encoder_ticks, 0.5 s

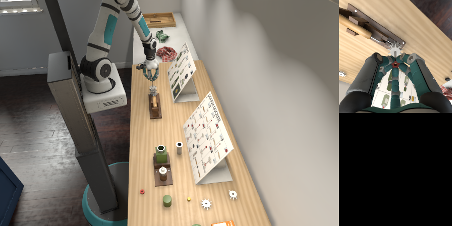R joints -38 29 123 1 28 -18, 396 267 176, -1 0 -100, 57 82 0, 16, tips 0 -16 146, 15 -5 146, 9 13 146, -10 13 146, -15 -5 146. Torso joints 872. Base. Camera 72 -1038 1059, 24 70 -67, 94 -34 -2
1614,2380,3451,2055,2362,1845,16,0,-16,146,15,-5,146,9,13,146,-10,13,146,-15,-5,146,872,0,0,2048

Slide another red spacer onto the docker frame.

1614,2399,3448,2055,2346,1845,1,0,-8,142,3,0,139,1,3,139,-1,2,139,-2,-1,138,872,0,0,2048
